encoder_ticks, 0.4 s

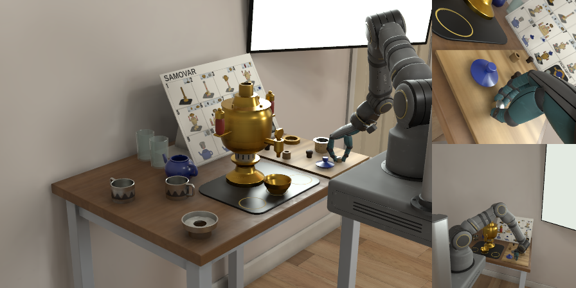R joints 36 54 -17 96 79 48 -132, 423 -267 22, -1 0 -100, 92 38 -1, 10, tips 13 27 104, 20 50 105, 6 51 105. Torso joints 566. Base. Camera -526 1292 730, 64 -68 -35, -73 -68 -1
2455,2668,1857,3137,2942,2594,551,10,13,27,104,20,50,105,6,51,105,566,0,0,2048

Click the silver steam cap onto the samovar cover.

2455,2668,1857,3137,2942,2594,551,0,14,40,100,19,42,103,5,42,102,566,0,0,2048
